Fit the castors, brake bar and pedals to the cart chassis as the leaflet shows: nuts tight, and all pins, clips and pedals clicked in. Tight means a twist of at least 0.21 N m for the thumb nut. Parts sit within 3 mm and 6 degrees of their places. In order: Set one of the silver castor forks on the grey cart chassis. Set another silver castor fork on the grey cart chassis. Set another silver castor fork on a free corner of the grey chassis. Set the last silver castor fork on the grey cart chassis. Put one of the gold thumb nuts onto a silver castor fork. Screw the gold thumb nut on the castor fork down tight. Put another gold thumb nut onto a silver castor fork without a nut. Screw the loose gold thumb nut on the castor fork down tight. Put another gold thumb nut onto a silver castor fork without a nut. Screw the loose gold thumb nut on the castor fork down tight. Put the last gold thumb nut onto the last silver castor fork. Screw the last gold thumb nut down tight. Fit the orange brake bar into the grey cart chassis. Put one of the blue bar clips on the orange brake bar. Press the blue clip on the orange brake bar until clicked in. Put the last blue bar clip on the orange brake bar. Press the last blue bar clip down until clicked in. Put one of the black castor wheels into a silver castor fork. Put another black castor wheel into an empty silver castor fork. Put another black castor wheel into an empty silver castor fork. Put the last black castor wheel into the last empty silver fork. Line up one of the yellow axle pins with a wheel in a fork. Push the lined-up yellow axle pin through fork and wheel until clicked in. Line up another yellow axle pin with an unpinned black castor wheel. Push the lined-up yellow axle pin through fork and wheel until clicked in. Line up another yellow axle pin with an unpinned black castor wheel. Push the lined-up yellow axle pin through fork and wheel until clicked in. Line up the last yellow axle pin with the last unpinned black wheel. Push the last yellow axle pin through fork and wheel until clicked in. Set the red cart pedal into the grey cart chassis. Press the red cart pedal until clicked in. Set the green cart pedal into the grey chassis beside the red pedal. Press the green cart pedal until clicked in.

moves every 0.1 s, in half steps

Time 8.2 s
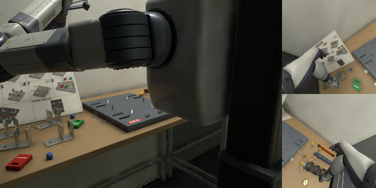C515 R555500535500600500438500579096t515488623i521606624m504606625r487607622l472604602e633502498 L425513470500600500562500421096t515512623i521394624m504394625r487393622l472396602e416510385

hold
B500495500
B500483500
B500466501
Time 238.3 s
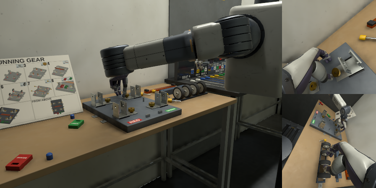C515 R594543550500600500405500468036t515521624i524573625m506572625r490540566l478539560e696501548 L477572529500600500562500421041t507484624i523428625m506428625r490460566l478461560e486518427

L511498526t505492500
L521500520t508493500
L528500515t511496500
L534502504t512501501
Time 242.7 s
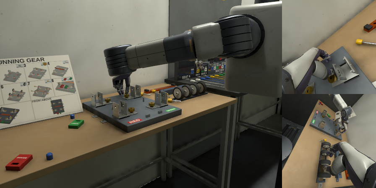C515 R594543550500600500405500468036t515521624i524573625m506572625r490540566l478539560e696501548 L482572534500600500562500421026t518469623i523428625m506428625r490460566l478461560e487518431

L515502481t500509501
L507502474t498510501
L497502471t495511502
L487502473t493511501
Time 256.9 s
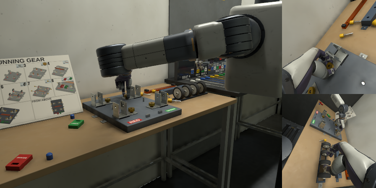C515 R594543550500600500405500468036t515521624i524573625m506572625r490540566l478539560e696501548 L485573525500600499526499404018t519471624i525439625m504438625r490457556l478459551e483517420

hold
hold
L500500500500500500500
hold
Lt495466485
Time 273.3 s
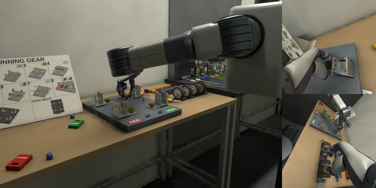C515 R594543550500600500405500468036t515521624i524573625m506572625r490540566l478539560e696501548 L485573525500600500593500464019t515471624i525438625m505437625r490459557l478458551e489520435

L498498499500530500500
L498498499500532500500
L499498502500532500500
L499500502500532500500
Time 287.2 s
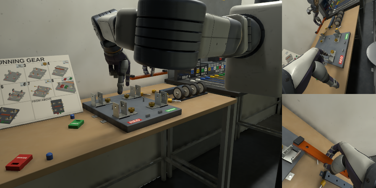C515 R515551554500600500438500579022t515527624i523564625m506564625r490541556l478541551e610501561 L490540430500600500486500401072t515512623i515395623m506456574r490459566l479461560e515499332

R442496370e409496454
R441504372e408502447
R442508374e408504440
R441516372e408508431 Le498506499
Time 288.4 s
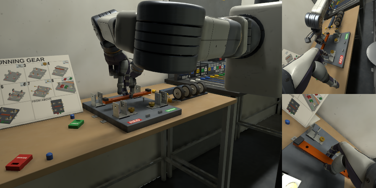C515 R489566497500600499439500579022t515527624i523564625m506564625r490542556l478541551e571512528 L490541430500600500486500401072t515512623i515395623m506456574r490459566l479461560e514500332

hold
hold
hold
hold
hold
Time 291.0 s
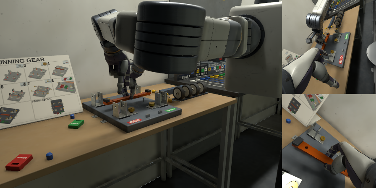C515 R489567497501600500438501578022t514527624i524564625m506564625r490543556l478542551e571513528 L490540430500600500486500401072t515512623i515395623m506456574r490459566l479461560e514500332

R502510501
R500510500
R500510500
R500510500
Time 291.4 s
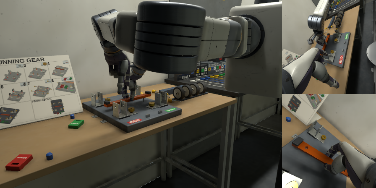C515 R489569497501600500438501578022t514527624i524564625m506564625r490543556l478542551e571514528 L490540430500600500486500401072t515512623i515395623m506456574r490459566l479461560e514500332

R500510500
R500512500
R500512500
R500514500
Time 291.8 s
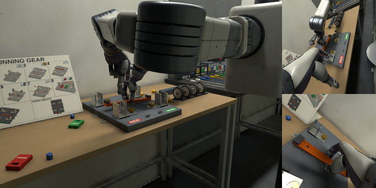C515 R489572497500600500438501578022t514527624i524564625m506564625r490543556l478542551e571515528 L490540430500600500486500401072t515512623i515395623m506456574r490459566l479461560e514500332

R500514500e504522497
R500518500e505530496
R500498500e498496499
Re498480504
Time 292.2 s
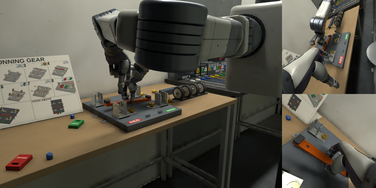C515 R489572496500600500438500578022t514527624i524564625m506564625r490543556l478542551e572517528 L490540430500600500486500401072t515512623i515395623m506456574r490459566l479461560e514500332

Rt504529489
hold
hold
hold
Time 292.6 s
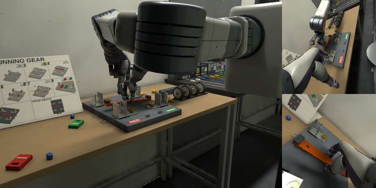C515 R489572497500600500438501578022t515527624i524564625m506564625r490543556l478542551e571515528 L490540430500600500486500401072t515512623i515395623m506456574r490459566l479461560e514500332

hold
R500500500502500501500
hold
R500504500
R500508500e500516496
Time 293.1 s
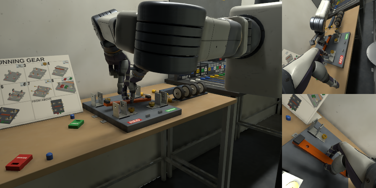C515 R489572497500600500438500578022t515527624i524564625m506564625r490543556l478542551e571516528 L490540430500600500486500401072t515512623i515395623m506456574r490459566l479461560e514500332

R500512500e504522497
R500518500e503528495
R500500500e498498499
R500498500e497488501
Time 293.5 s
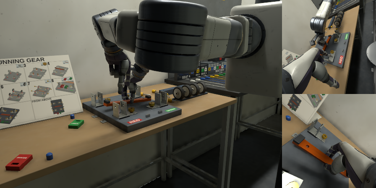C515 R489572496499600500438499578022t515527624i524564625m506564625r490543556l478542551e572518527 L490540430500600500486500401072t515512623i515395623m506456574r490459566l479461560e514500332

hold
hold
hold
hold
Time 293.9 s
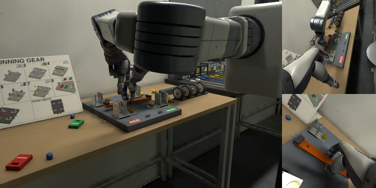C515 R489572497500600500438500578022t515527624i524564625m506564625r490543556l478542551e572517528 L490540430500600500486500401072t515512623i515395623m506456574r490459566l479461560e514500332

hold
R500488500
R501480498
R501478498
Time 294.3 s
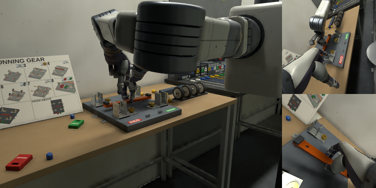C515 R489570497500600500438500578022t515527624i524564625m506564625r490543556l478542551e571516528 L490540430500600500486500401072t515512623i515395623m506456574r490459566l479461560e514500332

R501482498
R500486500
R500490500
R500494500
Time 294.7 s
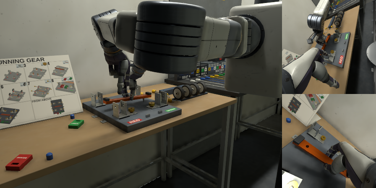C515 R489568496500600500438500578022t515527624i524564625m506564625r490543556l478542551e571515528 L490540430500600500486500401072t515512623i515395623m506456574r490459566l479461560e514500332

R500496500
hold
hold
Rt504530489
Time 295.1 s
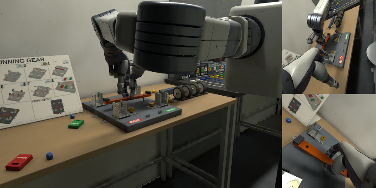C515 R489567496500600500438500578022t515527624i524564625m506564625r490543556l478542551e571515528 L490540430500600500486500401072t515512623i515395623m506456574r490459566l479461560e514500332

hold
hold
hold
hold
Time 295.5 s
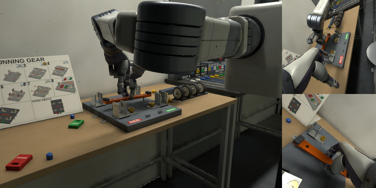C515 R489567496500600500438500578022t515527624i524564625m506564625r490543556l478542551e571515528 L490540430500600500486500401072t515512623i515395623m506456574r490459566l479461560e514500332

hold
hold
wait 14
R500498500501500498500
R499498502503500495500
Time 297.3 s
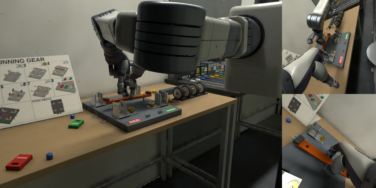C515 R489567496501600501438500578022t515527624i524564625m506564625r490543556l478542551e571515528 L490540430500600500486500401072t515512623i515395623m506456574r490459566l479461560e514500332

R497502501
R498508499
R500512500
R502510501i497484495m500486495
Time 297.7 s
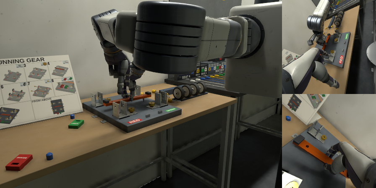C515 R489569497502600502438500578022t515527624i524564625m506564625r490543556l478542551e571515527 L490540430500600500486500401072t515512623i515395623m506456574r490459566l479461560e514500332

R502510501
R500510500
R500510500
R500508500
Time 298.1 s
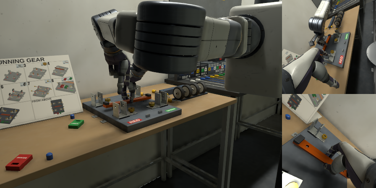C515 R489571497502600502438500578022t516527624i524564626m507564626r490543556l478542551e571516526 L490540430500600500486500401072t515512623i515395623m506456574r490459566l479461560e514500332

R500510500
R500510500
R501510498
R501510498
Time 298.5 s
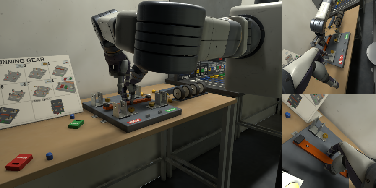C515 R489574497502600502438500578022t516527624i524564626m507564626r490543556l478542551e571518526 L490540430500600500486500401072t515512623i515395623m506456574r490459566l479461560e514500332

R500510500
R500510500
hold
hold
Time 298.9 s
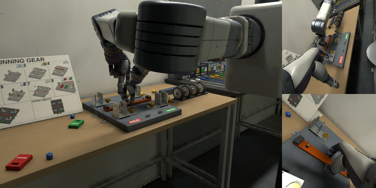C515 R489575496502600502438500578022t516527624i524564626m507564626r490543556l478542551e571519526 L490540430500600500486500401072t515512623i515395623m506456574r490459566l479461560e514500332

hold
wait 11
R500500500500500500500
hold
hold
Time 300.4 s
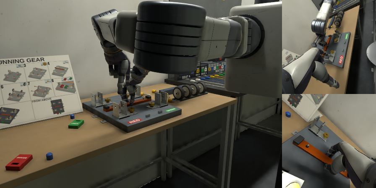C515 R489575496502600502438500578022t516527624i524564626m507564626r490543556l478542551e571519526 L490540430500600500486500401072t515512623i515395623m506456574r490459566l479461560e514500332

hold
hold
R500498500
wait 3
R500502500t502520494i498489497m499490496 Lt500487502i499515502
R500504500t500505499i500497499m500498499 Lt500483502i499519502
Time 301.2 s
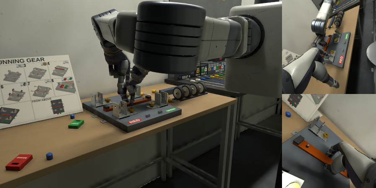C515 R489575496502600502438500578022t516527624i524564626m507564626r490543556l478542551e571519526 L490540430500600500486500401068t515510624i515398624m506456574r490459566l479461560e514500332

Rt500499500i500502500m500502500 L500498500t500485501i500516501
R500504500t500497500i500504500m500504500 Lt500490500i500512500
Rt500494500i500507500m500507500r500500501l500500501 Lt500490500i500512500
Rt500491500i500511500m500510500r500500503l501498503 Lt500488500i500512500
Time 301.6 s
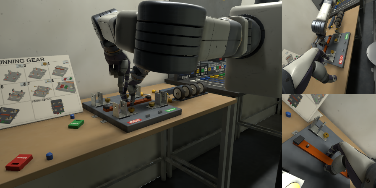C515 R489575496502600502438500578029t515524624i524567625m507568626r490543556l478542551e571519526 L490540430500600500486500401040t515492625i515419625m506456574r490459566l479461560e514500332

Ri500511500m500507500r500499503l501497504 Lt500490500i500511500
Rt500493500i500509500m500503500r500498507l501499504 Lt500491500i500505500
Rr500499504l500500502 Lt500492500i500504500
Rt500499501r500499505l501499505 Lt501496499i501507499m500500499l500500499
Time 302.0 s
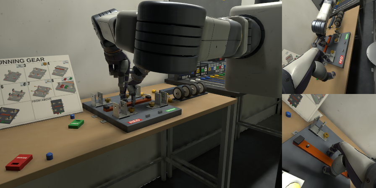C515 R489575496502600502438500578046t515516624i524578625m507575626r490541562l478540556e571519526 L490540430500600500486500401023t515480625i515427626m506457574r490459566l479461560e514500332

Rt500508500i500497500m500496499l501499503 Lt500500499i500502500m501500500l501500500
Rt501520497i499491499m499491498r500500501l501500501 Lt501493499i501507499l500500499
R501504503t502531493i499485498m499487496r500500497l500500497 Lt499500500i500498500m500500501l500500501
Rt500497500i500499500m500503500r500500501l500500501 Lt500494499i500506499m499500500l500500499
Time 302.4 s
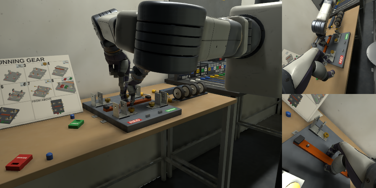C515 R489575496502600502438500578025t516529623i523571624m506568624r490541564l479539557e571519526 L490540430500600500486500401016t515475624i516433625m507457574r490459566l479461559e514500332

Rt499489501i501504501m500507501 Lt499501500i499497500l500500501
Rt499487502i501507502m500508502r500500502l500500502
Rt499489501i501505501m500503501r500500501l500500501 Lt500502501
Ri500505501
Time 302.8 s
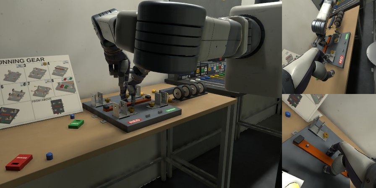C515 R489575497502600502438500578041t515518624i524573626m506575626r490540565l478539559e571519526 L490540430500600500486500401018t515476624i515431625m506457574r490459566l478461560e514500332

R502498501i500504500 L497500501
R510480503500498500500m500499500 L492500507500496500500
R527462512500492500500t500502500 L481502515500492500500r500501500
R565450532500482500500t500504500i500498500 L466508525500488500500
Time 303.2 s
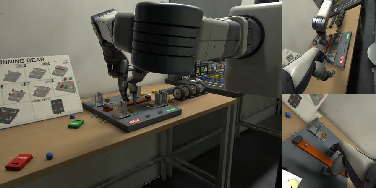C515 R491571497502600502436500577046t514514624i524577626m506575625r490540566l478539559e573517529 L488540431500600500489500401018t515477625i515430625m506457574r490459566l478461560e513500333

R600450551498474499500t500505500e581472607 L453516536500484500500
R622454565498470499500i500497500e607470618 L441524548500478500500
R628458566498468499500e625470614 L432530555500474500500
R630462567498466499500e641472605 L426534554500472500500
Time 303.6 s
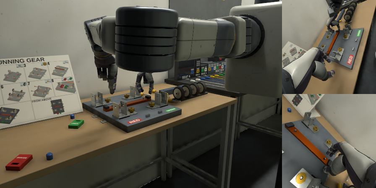C515 R513562508501600502423499564040t515519624i524574626m506574625r490540566l478539559e592512550 L477544439501600500502500400018t515477625i515430625m506457574r490460566l478461560e505501340

R629464564498464499500 L427538552499474502500
R631466565498466499500 L429538553501474503500
R633468566498466499500 L431538554501474503500
R630468567498466499500e686476538 L430538551502474501500
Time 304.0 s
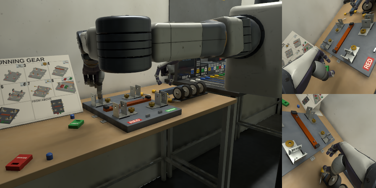C515 R538556521500600501410500545040t515519624i524574626m506574625r490540566l478539559e623508565 L463552450501600500519500402018t515477625i515430625m506457574r490460566l478461560e496503350

R632468568500464500500e701470518 L427538552500474500500
R633468566500464500500 L429540553499472502500
R631472565498466499500 L431540554499474502500
R628470566498466499500 L430540551501474503500e469508563
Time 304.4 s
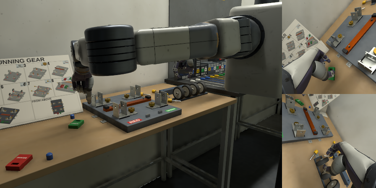C515 R563550533500600501402499522040t515519624i524574626m506574625r490540566l478539559e662503565 L450559460501600500537499407018t515477625i515430625m506457574r490460566l478461560e489507362

R630472567498466499500 L430540551502474501500e471512568
R630472567498466499500 L430542551499474502500e474514570
R630474567499466497500 L433542550499474502500e476520575
R629476568499466497500 L436540548499476502500e480516571
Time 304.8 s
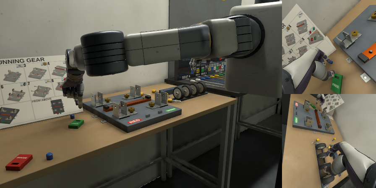C515 R589544546500600500400500500040t515519624i524574626m506574625r490540566l478539559e695501549 L436567470501600500552499415018t515477625i515430625m506457574r490460566l478461560e484509376

R620478564498468499500 L444536541502480501500
R595486548498474499500 L461526527502486501500
R563492531500482500500 L478516516499492502500
R534498516501490498500 L487510507499496502500
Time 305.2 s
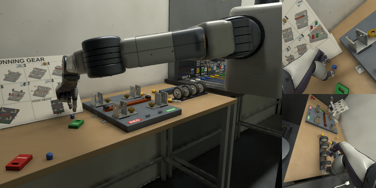C515 R608541556499600500402499482040t515519624i524574626m506574625r490540566l478539559e708502536 L428573476501600500561500421018t515477625i515430625m506457574r490460566l478461560e482512386

R516500508 L494506503
R503502504499498497500 L497502501
R501500503 L499500502
hold
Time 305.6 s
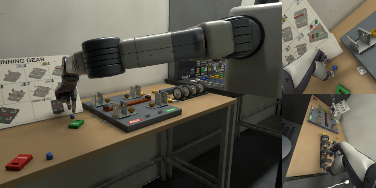C515 R610541557500600500402500480040t515519624i524574626m506574625r490540566l478539559e708502536 L427574477500600500561500421018t515477625i515430625m506457574r490460566l478461560e481512387

R500500500 L500500500500498500500
hold
hold
L500512500
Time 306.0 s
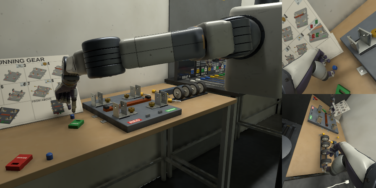C515 R610541557500600500402500480040t515519624i524574626m506574625r490540566l478539559e708501536 L427574477500600500562500422018t515477625i515430625m506457574r490460566l478461560e481512387

L500524500500502500500
L502536501
L500536500
L500530500
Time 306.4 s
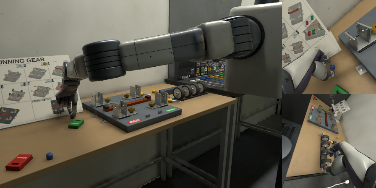C515 R610541557500600500402500480040t515519624i524574626m506574625r490540566l478539559e708501536 L427579477500600500561500421018t515477625i515430625m506457574r490460566l478461560e482514387

L500518500
hold
L500502500
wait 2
Lt500494500i500503501
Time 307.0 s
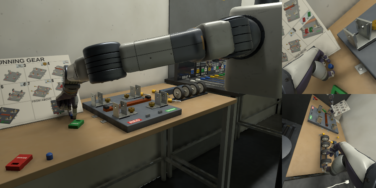C515 R610541557500600500402500480040t515519624i524574626m506574625r490540566l478539559e708501536 L427582477500600500561500421018t515477625i515430625m506457574r490460566l478461560e482516388

hold
Li500504500
Lt500495500i500507500
Lt500496500
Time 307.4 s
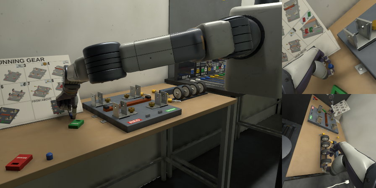C515 R610541557500600500402500480040t515519624i524574626m506574625r490540566l478539559e708501536 L427582477500600500561500421010t515470625i515434626m506457574r490460566l478461560e482516388

Lt500496500i500506500
Lt500495500i501507500
Lt500498499i500504499l500500499
Lt501492497i502509497m500499499r500499499l500500498
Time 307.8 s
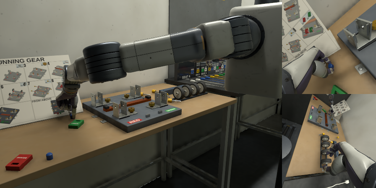C515 R610541557500600500402500480040t515519624i524574626m506574625r490540566l478539559e708501536 L427582477500600500561500421005t515468625i516439627m506457574r490460566l478461560e482515388

Lt501486495i502514494m501500497r500500497l501500497
L503492499t502483494i503515494
L504476500m500500497r500500497l501499497
L519452503t502484495m500500497r500500497
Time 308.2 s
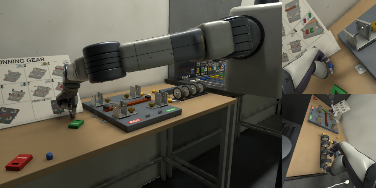C515 R610541557500600500402500480040t515519624i524574626m506574625r490540566l478539559e708501536 L427580477500600500561500421003t515466624i517440625m507457571r490460563l479461557e482515387

L545430506m500500497l501499498
L574420510m500500497r500500497l500500498
L597422513e503464468
L610436515500500500500m500500497r500499497l500500498
